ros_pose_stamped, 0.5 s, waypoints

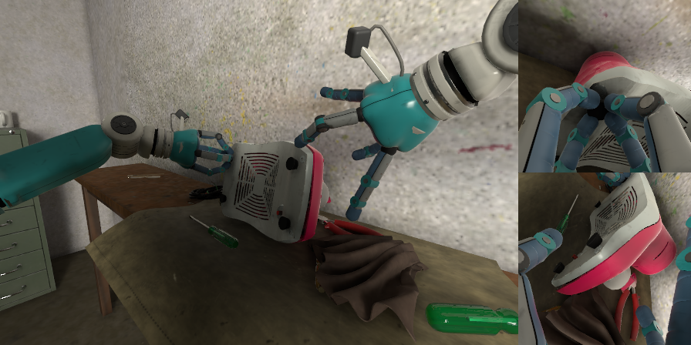R 470 236 194, 15 86 -49, 93 -29 -22, 95, tips 0 -54 123, 90 0 114, 0 54 123, -95 0 110. L 508 514 150, 91 -34 -24, 19 -17 97, 13, tips 0 9 122, 15 0 120, 0 -17 122, -10 0 118. Head 44 12. Camera 145 65 235, 70 68 -21, 69 -72 0
right_pose: {position: {x: 0.4695, y: 0.2357, z: 0.1939}, orientation: {x: -0.728, y: -0.465, z: -0.341, w: 0.371}}
right_gripper: {position: 0.0950}
right_thumb: {thumb_x: 0.0000, thumb_y: -0.0542, thumb_z: 0.1229}
right_index: {index_x: 0.0897, index_y: 0.0000, index_z: 0.1140}
right_middle: {middle_x: 0.0000, middle_y: 0.0542, middle_z: 0.1230}
right_ring: {ring_x: -0.0949, ring_y: 0.0000, ring_z: 0.1098}
left_pose: {position: {x: 0.5079, y: 0.5137, z: 0.1500}, orientation: {x: 0.668, y: 0.418, z: 0.372, w: 0.490}}
left_gripper: {position: 0.0131}
left_thumb: {thumb_x: 0.0000, thumb_y: 0.0091, thumb_z: 0.1215}
left_index: {index_x: 0.0149, index_y: 0.0000, index_z: 0.1201}
left_middle: {middle_x: 0.0000, middle_y: -0.0175, middle_z: 0.1215}
left_ring: {ring_x: -0.0095, ring_y: 0.0000, ring_z: 0.1181}
head: {pan: 0.768, tilt: 0.211}

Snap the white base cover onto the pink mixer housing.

right_pose: {position: {x: 0.4705, y: 0.2351, z: 0.1936}, orientation: {x: -0.730, y: -0.467, z: -0.338, w: 0.367}}
right_gripper: {position: 0.0937}
right_thumb: {thumb_x: 0.0000, thumb_y: -0.0538, thumb_z: 0.1235}
right_index: {index_x: 0.0958, index_y: 0.0000, index_z: 0.1086}
right_middle: {middle_x: 0.0000, middle_y: 0.0538, middle_z: 0.1227}
right_ring: {ring_x: -0.0966, ring_y: 0.0000, ring_z: 0.1082}
left_pose: {position: {x: 0.5109, y: 0.5100, z: 0.1457}, orientation: {x: 0.656, y: 0.430, z: 0.382, w: 0.489}}
left_gripper: {position: 0.0000}
left_thumb: {thumb_x: 0.0010, thumb_y: -0.0130, thumb_z: 0.1045}
left_index: {index_x: -0.0203, index_y: -0.0060, index_z: 0.0899}
left_middle: {middle_x: 0.0010, middle_y: 0.0234, middle_z: 0.0776}
left_ring: {ring_x: 0.0145, ring_y: -0.0070, ring_z: 0.1000}
head: {pan: 0.767, tilt: 0.212}
